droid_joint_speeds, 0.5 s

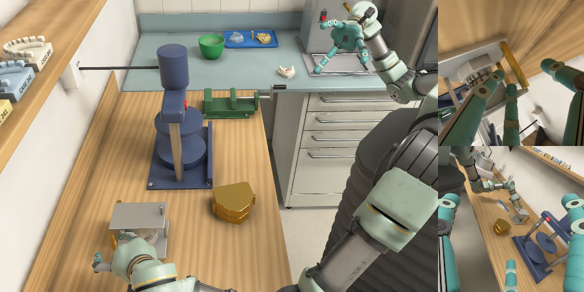R joints 40 32 -5 109 -89 104 -161, 407 -120 1215, -18 98 -10, 98 18 0, 142, tips 0 -82 147, 71 41 147, -71 41 147. L joints 7 36 42 88 -142 90 15, 492 586 954, 83 -15 -53, 22 97 6, 44, tips 0 54 146, 13 -12 155, -16 -8 155. Torso joints 431. Camera -3 766 1677, 52 -54 -66, -72 -69 -1

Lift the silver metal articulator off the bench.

[0.00, 0.00, 0.00, 0.00, 0.00, 0.00, 0.00, 0.00, 0.000, 0.000, 0.000, 0.000, 0.000, 0.000, 0.000, 0.000, 0.000, 0.24, -0.14, -0.06, -0.37, 0.10, -0.29, -0.22, 0.70, 0.000, 0.000, 0.000, 0.000, 0.000, 0.000, 0.000, 0.000, 0.000, 0.000]
